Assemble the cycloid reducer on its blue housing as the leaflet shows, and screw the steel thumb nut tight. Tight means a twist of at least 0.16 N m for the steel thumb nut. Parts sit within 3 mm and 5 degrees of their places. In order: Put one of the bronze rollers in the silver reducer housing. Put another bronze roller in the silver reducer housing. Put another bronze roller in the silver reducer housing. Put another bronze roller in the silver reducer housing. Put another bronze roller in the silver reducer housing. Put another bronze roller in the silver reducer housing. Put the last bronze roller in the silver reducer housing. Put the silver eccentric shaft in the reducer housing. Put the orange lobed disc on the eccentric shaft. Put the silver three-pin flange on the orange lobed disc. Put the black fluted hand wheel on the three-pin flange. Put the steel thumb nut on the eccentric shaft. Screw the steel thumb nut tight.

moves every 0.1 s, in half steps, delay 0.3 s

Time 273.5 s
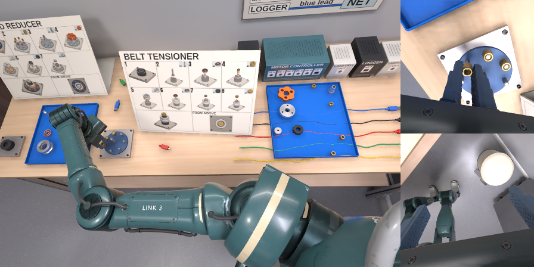C566 R680633257500600500585500448110e671562184 L392685323500600500559500581013e435620262

L500510500
L500514500
L500514500
L500512500
L500508500
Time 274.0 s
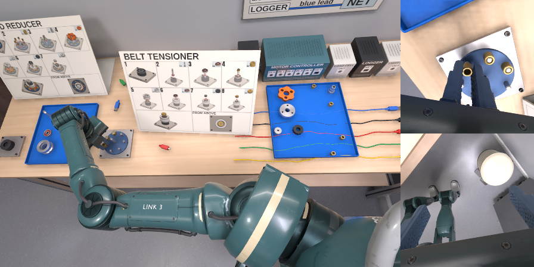C566 R680633257500600500585500448110e671562184 L392688323500600500559500581013e435620262

hold
hold
L500500500498498499510
L500500500498498499507
L500502500500500500500
hold
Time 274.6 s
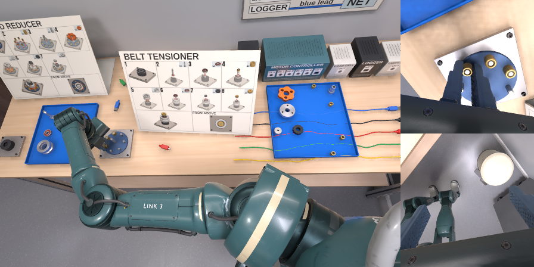C566 R680633257500600500585500448110e671562184 L392690323500600500559500580013e435621263

L500490500
L500470500
L502454501
L504446499e497484491
L521446501e498488480
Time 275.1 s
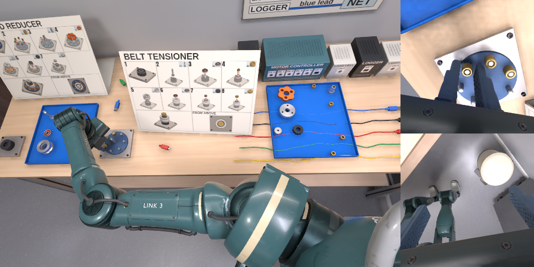C566 R680633257500600500585500448110e671562184 L392689323500600500559500581020e435621263

L552450500501502498500e499488466
L582454500500504500506e500488454
L607458501500506500500e502492454
L623464503500510500500e504498463
L627472504499514497500e504502476
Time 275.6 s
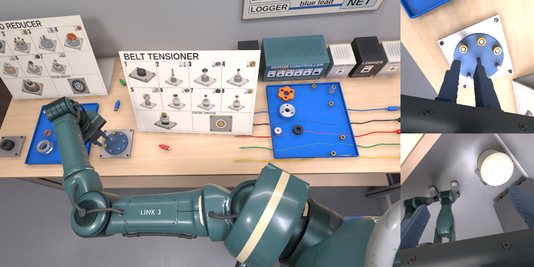C566 R679633257500600500585500448110e671562184 L397676323500600500559500580020e434617258

L631480505499518497500e502500488
L631490505499520497500e500500500
L633498506499522497500e498502512
L633504506501522498500e497500522
L635508506501522498500e496502537
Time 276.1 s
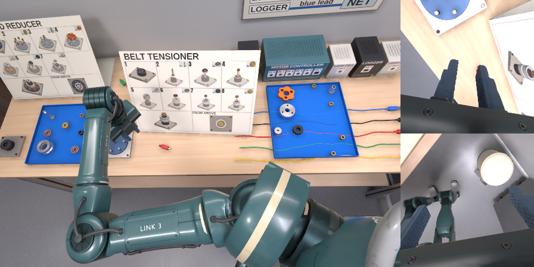C566 R680633257500600500585500448110e671562184 L429667324500600500568500573026e435616249

L635512506499522497500e494500551
L635514506499522497500e496496570
L633514504501522498500e500494582
L632510501501522498500e505490594
L633506499501522498500e519486616
